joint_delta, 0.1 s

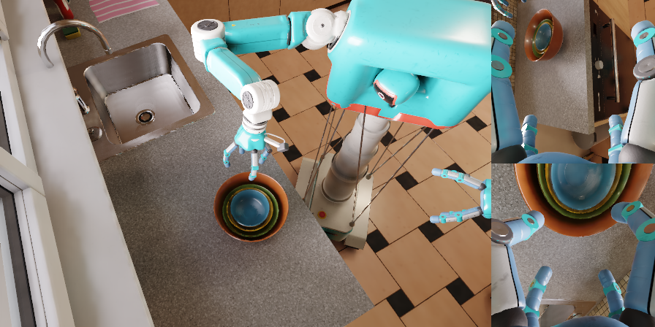R joints 53 81 -38 120 -100 92 -72, 437 -378 209, 29 -9 -95, 49 -84 22, 82, tips 0 -44 123, 54 0 123, 0 51 123, -44 0 123. L joints 56 45 -27 101 -69 79 -139, 437 95 284, -13 -82 -56, -96 24 -13, 126, tips 0 73 123, 73 0 123, 0 -73 123, -73 0 123. Torso joints 512. Camera 844 -239 954, -47 -16 -87, -29 96 -2

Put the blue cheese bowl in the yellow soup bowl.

R478557528520525481501499t500498500i496500500m500496500r497500500 L500500500499500500500500
